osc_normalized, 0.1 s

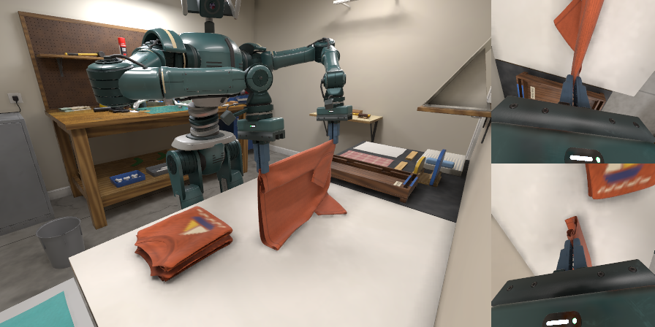R 480 -204 217, 14 0 -99, -99 1 -14, 4. L 482 196 216, 14 0 -99, -99 1 -14, 4. Base. Camera 821 -625 430, -65 68 -35, 72 69 1

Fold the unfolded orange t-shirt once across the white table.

[-0.044, 0.003, -0.048, 0.000, 0.000, 0.000, 0.90, -0.045, 0.000, -0.047, 0.000, 0.000, 0.000, 1.00, 0.000, 0.000, 0.000]
